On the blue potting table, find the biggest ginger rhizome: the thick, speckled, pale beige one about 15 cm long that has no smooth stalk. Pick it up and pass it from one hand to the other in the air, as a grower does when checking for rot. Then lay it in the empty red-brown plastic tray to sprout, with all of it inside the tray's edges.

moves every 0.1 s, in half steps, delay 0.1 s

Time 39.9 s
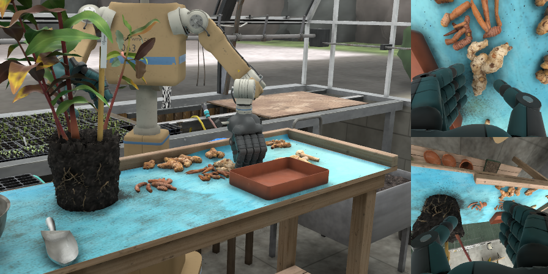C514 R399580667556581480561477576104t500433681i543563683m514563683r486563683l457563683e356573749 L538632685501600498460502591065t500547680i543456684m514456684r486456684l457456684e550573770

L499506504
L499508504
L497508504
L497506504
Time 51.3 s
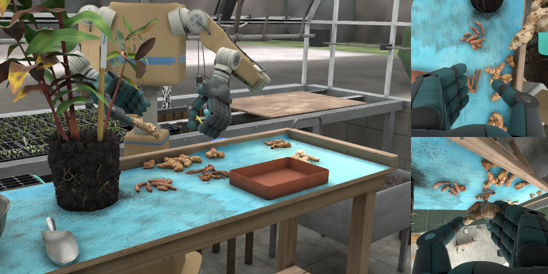C514 R438587671576563485534481592064t500452679i543542683m514542683r486542683l457542683e383581756 L503599676467591474422489562056t500543681i543461684m514461684r486461684l457461684e557565766

R506484511503496492500 L581522490515468497500
R506484511501496494500 L583520492515468497500
R508484512501496494500 L584514495513466496500
R508484514503496492500 L586512495511466496500
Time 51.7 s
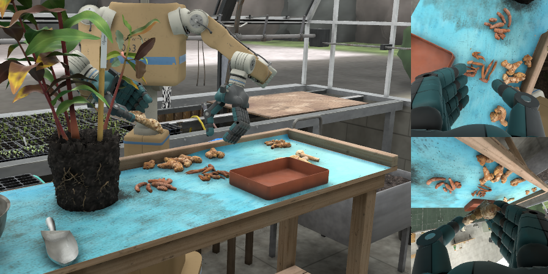C514 R440585672579560488531478592064t500452679i543542683m514542683r486542683l457542683e383580756 L519604673473594477411484542056t500543681i543461684m514461684r486461684l457461684e561560767

R508484514503494492500 L588510497511466494500
R506484511503494494500 L587508499511466494500
R506482509503496494500 L587504499509464495500
R506484511501496492500 L589502501509464495500
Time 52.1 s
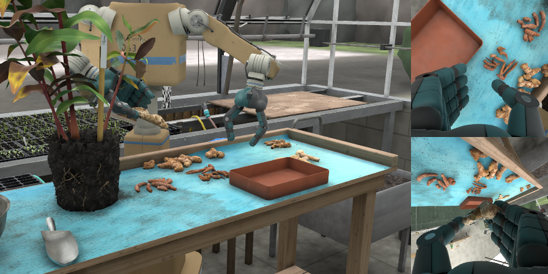C514 R442582675582556493526474593064t500452679i543542683m514542683r486542683l457542683e383580755 L541607672482596480402484513056t500543681i543461684m514461684r486461684l457461684e567551768

R506484513501496492500 L590498506509466495500
R504484513503496494500 L590494510507466495500
R506482511503496494500 L592494508505464493500
R506482511503496492500 L593494502505464493500
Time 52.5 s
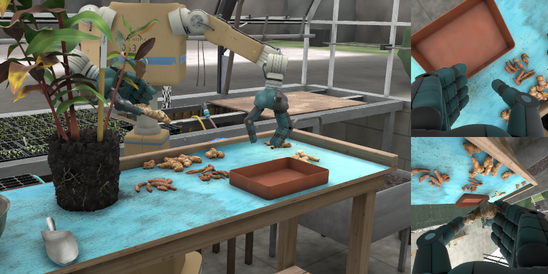C514 R444579677585553496522471593064t500452679i543542683m514542683r486542683l457542683e382579755 L561607673489598482402487485056t500543681i543461684m514461684r486461684l457461684e571545769

R506482511501496492500 L590496496503464494500
R504484511501496494500 L591500490503464492500
R504482513503494494500 L588510485505466493500
R504482511503494492500 L580520486509466495500
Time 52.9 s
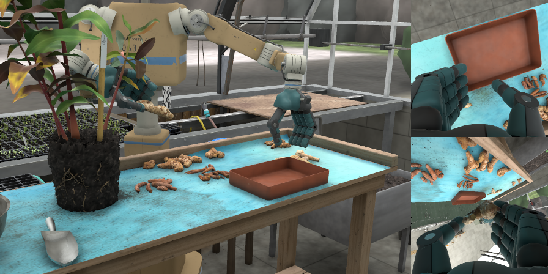C514 R446576679587549500518469593064t500452679i543542683m514542683r486542683l457542683e382579754 L582609670497599484409490459056t500543681i543461684m514461684r486461684l457461684e569543763

R504484511503496492500 L565526491509468497500
R502486511503496494500t500521497i500490498 L545526500511472498500
R502486511501496496500 L527520507509480497500
R499490508 L511514508507486497500
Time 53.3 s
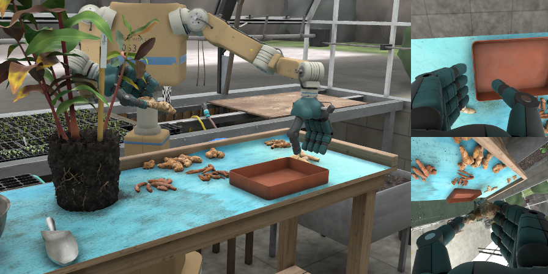C514 R447574680589546503514466593064t500452680i543542683m514542683r486542683l457542683e382579754 L593614668498600491419493442056t500543681i543461684m514461684r486461684l457461684e565545754

R499492508500498498500 L503508507505492497500
hold
R498496502500500498500
hold
